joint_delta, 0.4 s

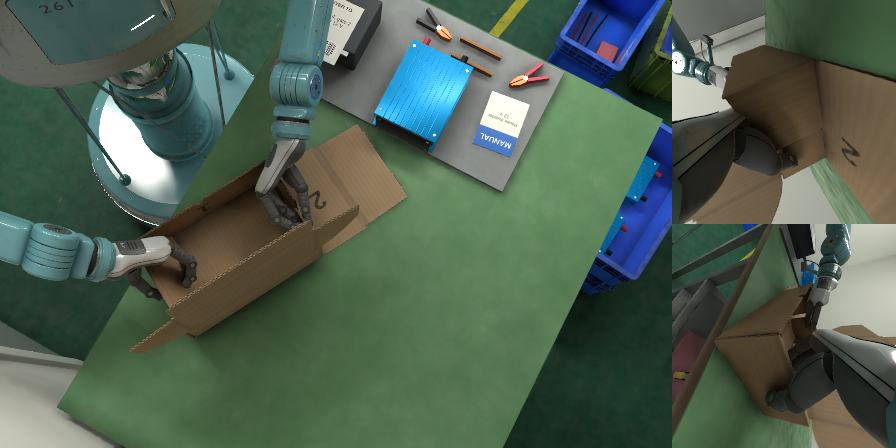R joints 38 35 -62 93 64 -36 -71, 473 -77 56, 55 10 -83, -16 99 1, 34, tips 15 20 124, 21 72 125, 4 67 125. L joints -2 29 -31 102 2 -10 -56, 463 156 62, 91 15 -39, -16 99 0, 0, tips 16 -38 125, 21 -50 125, 4 -51 124. Torso joints 390. Base. Camera 754 96 1408, -19 8 -98, 40 92 0

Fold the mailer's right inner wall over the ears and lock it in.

R502474486508344448580478t501509499i500493499m500495500 L495490505484489515494501t507469485i497523488m501507497 B500500500
